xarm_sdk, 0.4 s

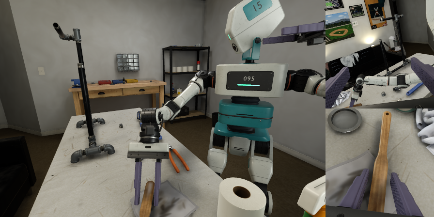R 729 -270 40, 54 20 -82, 35 -94 0, 45. L 267 64 521, 28 -96 -7, -96 -28 -9, 128. Camera 1054 -62 424, -88 -40 -26, -41 91 -2
right.set_servo_cartesian([729.3, -270.2, 39.8, 179.9, -35.1, 20.3])
right.set_gripper_position(301)
left.set_servo_cartesian([267.3, 64.0, 521.2, -126.9, -83.4, -126.8])
left.set_gripper_position(850)

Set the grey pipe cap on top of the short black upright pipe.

right.set_servo_cartesian([724.6, -272.3, 63.2, 179.9, -35.1, 20.3])
left.set_servo_cartesian([267.4, 64.0, 521.1, -126.9, -83.4, -126.8])
